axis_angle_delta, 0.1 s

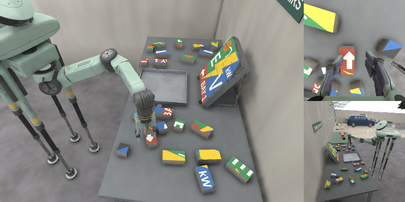R 818 22 82, 1 1 -100, -74 -68 -1, 61. Base. Camera 1130 -426 858, -37 60 -71, 86 51 -2

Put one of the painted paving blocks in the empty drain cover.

position: -0.5 3.0 0.9; rotation: -0.12 0.21 -0.97 2.1
base: 0.0 0.0 0.0
